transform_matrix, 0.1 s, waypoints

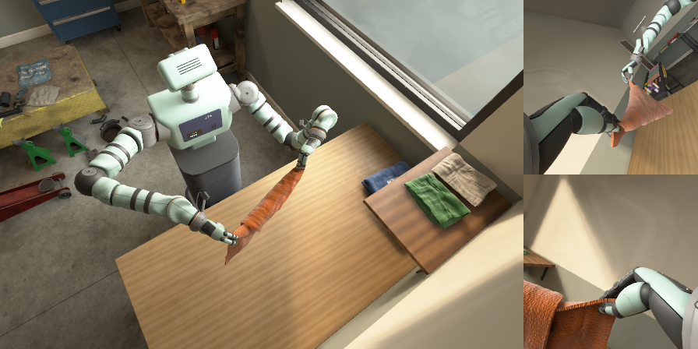R 612 -105 447, 40 53 -75, 84 12 53, 0, tips 13 30 106, 19 40 105, 4 41 106. L 491 227 455, 31 -45 -84, -48 69 -54, 0, tips 14 -40 104, 18 -45 106, 2 -38 104. Base. Camera 864 -174 1342, -41 26 -88, 49 87 3
right matrix: -0.371 0.839 0.398 0.612 0.840 0.121 0.528 -0.105 0.395 0.531 -0.750 0.447; gripper: 0.000; thumb: 0.013 0.030 0.106; index: 0.019 0.040 0.105; middle: 0.004 0.041 0.106
left matrix: -0.820 -0.482 0.309 0.491 -0.573 0.686 -0.448 0.227 0.004 -0.545 -0.839 0.455; gripper: 0.000; thumb: 0.014 -0.040 0.104; index: 0.018 -0.045 0.106; middle: 0.002 -0.038 0.104
base: 0.000 0.000 0.000

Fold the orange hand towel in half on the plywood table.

right matrix: -0.372 0.840 0.396 0.613 0.840 0.123 0.529 -0.105 0.395 0.529 -0.751 0.447; thumb: 0.015 0.056 0.095; index: 0.015 0.025 0.098; middle: 0.004 0.033 0.101
left matrix: -0.822 -0.480 0.305 0.492 -0.569 0.689 -0.448 0.227 0.005 -0.542 -0.840 0.456; thumb: 0.017 -0.068 0.090; index: 0.016 -0.022 0.095; middle: 0.004 -0.033 0.100
base: 0.000 0.000 0.001
